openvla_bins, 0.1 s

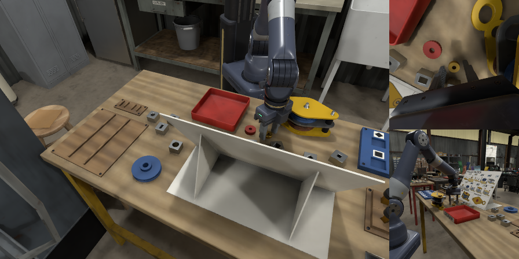R 245 10 803, 5 71 70, 85 -40 34, 43. Camera 607, -6 -71 -70

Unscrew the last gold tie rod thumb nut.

128 121 123 130 151 151 100
